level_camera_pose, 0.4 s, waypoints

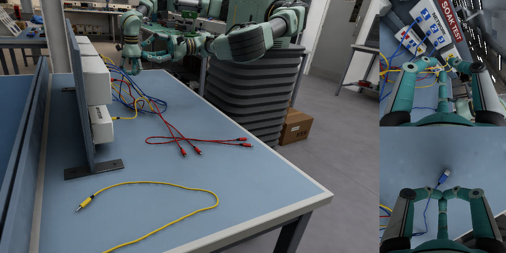R -256 333 1162, 0 100 0, 89 0 46, 3, tips 0 -10 132, 8 4 133, -8 5 132. L -149 166 901, -95 11 -30, -11 -99 -4, 26, tips 0 21 147, 18 -11 147, -18 -10 146. Base. Camera 384, 4 46 89, 100 -8 0
R436583540500600500589500546003t500500500i500500500m500500500 L463542475405511470489401496026t500500500i500500500m500500500 B500500500

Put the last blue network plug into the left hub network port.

R436583541500600500589500546007t500496500i504503500m496502500 L464542476405510470490401497027
